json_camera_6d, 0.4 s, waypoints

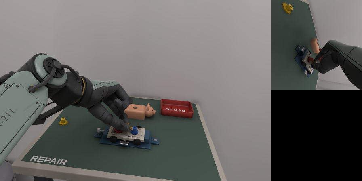R -29 89 549, 62 71 34, 10 -50 86, 0, tips 20 43 148, 22 69 150, 8 53 82, -14 48 73. Camera 1173, 6 -90 -43
{"arm": {"position": [-0.029, 0.089, 0.549], "rotation": [-0.776, 0.501, 0.383, 0.101, -0.501, 0.860], "gripper": 0.000, "thumb": [0.020, 0.043, 0.148], "index": [0.022, 0.069, 0.150], "middle": [0.008, 0.053, 0.082], "ring": [-0.014, 0.048, 0.073]}}

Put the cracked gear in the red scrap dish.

{"arm": {"position": [-0.004, 0.061, 0.560], "rotation": [-0.776, 0.501, 0.384, 0.102, -0.501, 0.860], "gripper": 0.000, "thumb": [0.021, 0.053, 0.145], "index": [0.023, 0.060, 0.147], "middle": [0.008, 0.053, 0.076], "ring": [-0.014, 0.050, 0.068]}}
